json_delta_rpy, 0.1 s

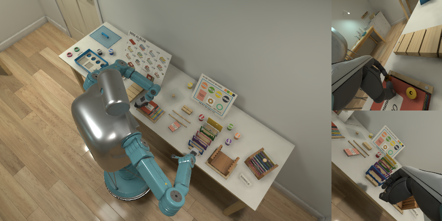R 329 -361 972, 0 0 -100, 95 30 0, 11, tips 15 33 125, 22 60 126, 4 60 125. L 304 192 830, 0 0 -100, 97 -26 0, 10, tips 19 -29 107, 18 -64 108, 6 -44 63. Base. Camera -90 -664 2438, 28 40 -87, 82 -57 1

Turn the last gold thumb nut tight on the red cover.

{"left": {"position": {"x": -0.1, "y": -0.1, "z": -0.5}, "rotation": {"roll": 0.0, "pitch": -0.1, "yaw": 2.1}, "thumb": {"thumb_x": -0.9, "thumb_y": -0.5, "thumb_z": -0.1}, "middle": {"middle_x": 0.0, "middle_y": 0.0, "middle_z": 2.0}}}
